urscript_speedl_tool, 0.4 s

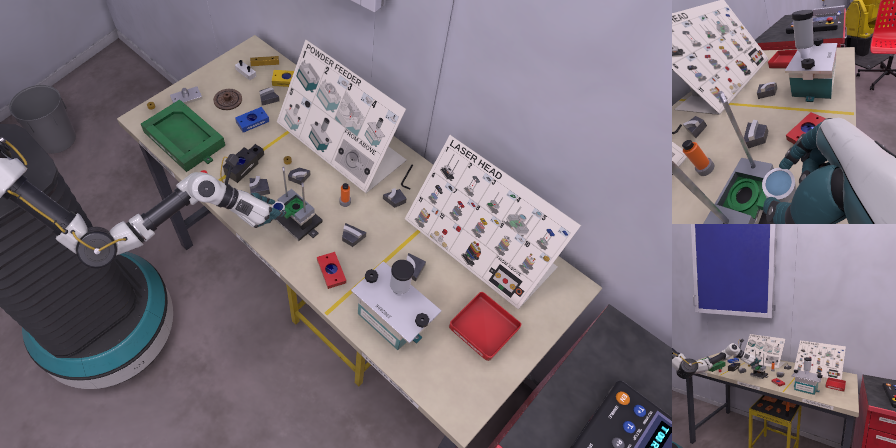R -169 1368 957, 50 72 49, 70 0 -72, 18, tips 15 25 124, 15 71 125, 6 44 66, -10 41 59, -22 41 54. Base. Camera 1503, 0 84 55, 100 0 0

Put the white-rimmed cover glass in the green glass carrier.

speedl(in_tool([0.016, 0.001, 0.042, 0.00, 0.00, 0.00]), a=5)
rq_move(247)
set_thumb([0.000, 0.000, 0.000])
set_index([0.000, 0.000, 0.000])
set_middle([0.000, 0.000, 0.000])
set_ring([0.000, 0.000, 0.000])
set_little([0.000, 0.000, 0.000])
set_base([0.000, 0.000, 0.000])
